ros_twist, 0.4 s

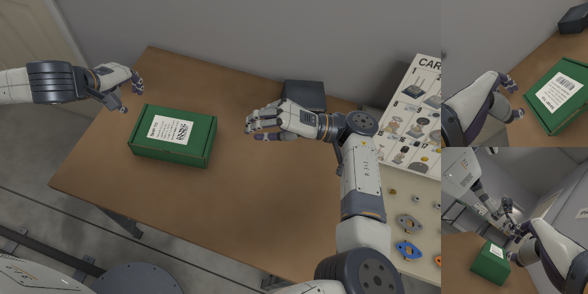R 543 -248 976, -15 79 -59, -14 58 80, 26, tips 15 26 125, 24 67 125, 6 67 125, -10 40 66, -21 39 59. L 532 77 968, 14 -1 -99, -99 9 -14, 45, tips 15 -17 124, 23 -77 125, 6 -77 125, -10 -40 66, -22 -39 60. Camera 189 -283 1513, 47 16 -87, 34 -94 1

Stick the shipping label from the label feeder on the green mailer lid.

right_twist: {linear: {x: 0.000, y: 0.000, z: 0.000}, angular: {x: 0.00, y: 0.00, z: 0.00}}
right_gripper: {position: 0.027}
right_thumb: {thumb_x: 0.000, thumb_y: 0.000, thumb_z: 0.000}
right_index: {index_x: 0.000, index_y: 0.000, index_z: 0.000}
right_middle: {middle_x: 0.000, middle_y: 0.000, middle_z: 0.000}
right_ring: {ring_x: 0.000, ring_y: 0.000, ring_z: 0.000}
right_little: {little_x: 0.000, little_y: 0.000, little_z: 0.000}
left_twist: {linear: {x: -0.012, y: 0.139, z: 0.058}, angular: {x: -0.01, y: -0.10, z: -0.07}}
left_gripper: {position: 0.045}
left_thumb: {thumb_x: 0.000, thumb_y: 0.000, thumb_z: 0.000}
left_index: {index_x: 0.000, index_y: 0.000, index_z: 0.000}
left_middle: {middle_x: 0.000, middle_y: 0.000, middle_z: 0.000}
left_ring: {ring_x: 0.000, ring_y: 0.000, ring_z: 0.000}
left_little: {little_x: 0.000, little_y: 0.000, little_z: 0.000}
